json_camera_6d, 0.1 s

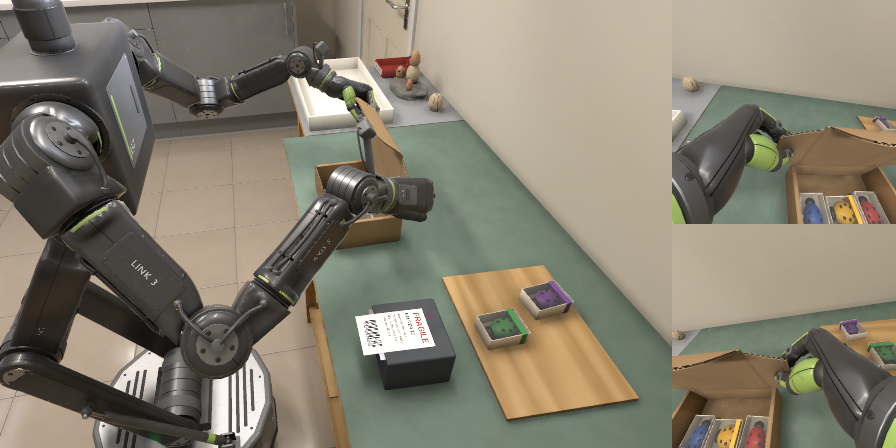R 141 -58 886, 5 3 100, 100 2 -5, 0, tips 15 38 124, 24 51 126, 7 54 126, -10 40 65, -21 39 59. L 80 -250 1115, 34 94 -8, -90 30 -32, 1, tips 15 -37 124, 24 -52 126, 6 -54 126, -10 -40 66, -21 -39 60. Base. Camera 1516, 0 -77 -64
{"right": {"position": [0.141, -0.058, 0.886], "rotation": [0.021, -0.999, 0.033, 0.998, 0.019, -0.054], "gripper": 0.000, "thumb": [0.015, 0.038, 0.124], "index": [0.024, 0.051, 0.126], "middle": [0.007, 0.054, 0.126], "ring": [-0.010, 0.040, 0.065], "little": [-0.021, 0.039, 0.059]}, "left": {"position": [0.080, -0.250, 1.115], "rotation": [0.275, -0.185, -0.944, -0.898, 0.301, -0.320], "gripper": 0.001, "thumb": [0.015, -0.037, 0.124], "index": [0.024, -0.052, 0.126], "middle": [0.006, -0.054, 0.126], "ring": [-0.010, -0.040, 0.066], "little": [-0.021, -0.039, 0.060]}, "base": [0.000, 0.000, 0.000]}

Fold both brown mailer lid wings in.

{"right": {"position": [0.134, -0.060, 0.887], "rotation": [0.134, -0.991, 0.020, 0.978, 0.129, -0.166], "gripper": 0.000, "thumb": [0.016, 0.049, 0.121], "index": [0.023, 0.045, 0.124], "middle": [0.006, 0.047, 0.123], "ring": [-0.010, 0.040, 0.062], "little": [-0.020, 0.039, 0.056]}, "left": {"position": [0.075, -0.248, 1.112], "rotation": [0.374, -0.219, -0.901, -0.818, 0.379, -0.432], "gripper": 0.000, "thumb": [0.015, -0.041, 0.122], "index": [0.023, -0.050, 0.124], "middle": [0.006, -0.048, 0.123], "ring": [-0.010, -0.040, 0.065], "little": [-0.021, -0.039, 0.059]}, "base": [0.000, 0.000, 0.000]}
